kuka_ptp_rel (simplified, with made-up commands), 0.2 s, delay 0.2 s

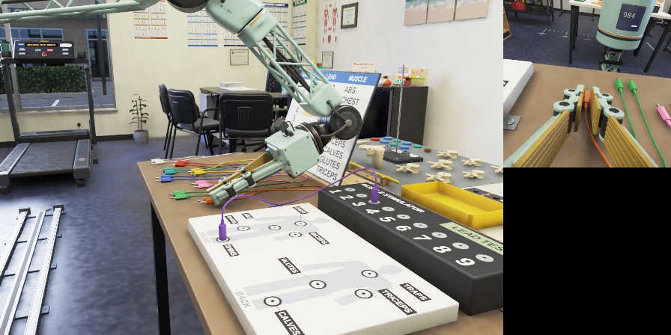R joints 13 78 58 -10 106 -7, 701 -216 812, -89 5 -45, 5 100 0, 12. Torso joints 164. Base. Camera 454 -1122 1117, 33 91 -25, 94 -34 0

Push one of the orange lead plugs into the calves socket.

PTP_REL {A1 1.25, A2 -4.81, A3 4.15, A4 -0.52, A5 -3.66, A6 -1.03}
GRIP(0.0)
